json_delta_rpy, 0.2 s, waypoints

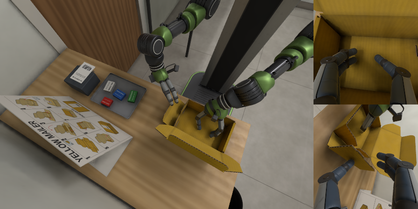R 519 -169 110, 47 72 -52, 35 39 85, 52, tips 0 -36 145, 12 33 147, -12 34 146. L 540 19 23, 58 8 -81, -2 -99 -11, 40, tips 0 29 145, 12 -28 147, -12 -28 146. Base. Camera 772 -70 670, -34 -24 -91, -49 87 -5

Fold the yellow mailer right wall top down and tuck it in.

{"right": {"position": {"x": 6.3, "y": 19.4, "z": 14.9}, "rotation": {"roll": 5.3, "pitch": 4.2, "yaw": -13.9}, "grip": 0.40, "thumb": {"thumb_x": 0.0, "thumb_y": 2.5, "thumb_z": 0.0}, "index": {"index_x": 0.0, "index_y": -0.3, "index_z": 0.0}, "middle": {"middle_x": 0.0, "middle_y": -0.3, "middle_z": 0.0}}, "left": {"position": {"x": -2.6, "y": 0.4, "z": -16.0}, "rotation": {"roll": 1.6, "pitch": 1.3, "yaw": 0.0}, "grip": 0.49, "thumb": {"thumb_x": 0.0, "thumb_y": 21.9, "thumb_z": 3.0}, "index": {"index_x": 0.0, "index_y": -0.3, "index_z": 0.1}, "middle": {"middle_x": 0.0, "middle_y": 0.2, "middle_z": 0.5}}}
